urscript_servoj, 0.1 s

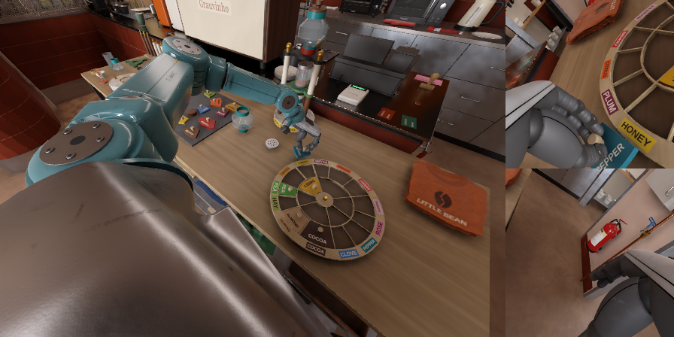R joints -6 49 49 139 56 -108 28, 327 -459 202, 0 0 -100, 94 -34 0, 96, tips 15 -12 123, 21 106 124, 4 106 125. L joints 99 57 -115 87 102 -30 -15, 560 302 59, 0 0 -100, -79 61 0, 8, tips 15 -35 124, 23 -58 125, 7 -58 125. Torso joints 312. Base. Head 52 52. Camera 113 60 521, 39 49 -78, 78 -62 0
servoj([-0.0992, 0.8576, 0.8603, 2.4321, 0.9755, -1.8911, 0.4843]) # right
rq_move(0) # right
set_thumb([0.015, -0.012, 0.123]) # right
set_index([0.021, 0.106, 0.124]) # right
set_middle([0.004, 0.106, 0.125]) # right
servoj([1.7206, 0.9934, -2.0053, 1.5203, 1.7848, -0.5261, -0.2636]) # left
rq_move(234) # left
set_thumb([0.015, -0.035, 0.124]) # left
set_index([0.023, -0.058, 0.125]) # left
set_middle([0.007, -0.058, 0.125]) # left
set_torso([0.312])
set_base([0.000, 0.000, 0.0000])
set_head([0.9017, 0.9007])

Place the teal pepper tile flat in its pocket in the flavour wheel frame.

servoj([-0.0991, 0.8576, 0.8603, 2.4309, 0.9755, -1.8904, 0.4835]) # right
servoj([1.8187, 0.8565, -2.0789, 1.5077, 1.5607, -0.5250, 0.1992]) # left
rq_move(255) # left
set_thumb([0.015, -0.041, 0.122]) # left
set_index([0.023, -0.055, 0.124]) # left
set_middle([0.007, -0.056, 0.124]) # left
set_base([0.000, 0.000, -0.0001])
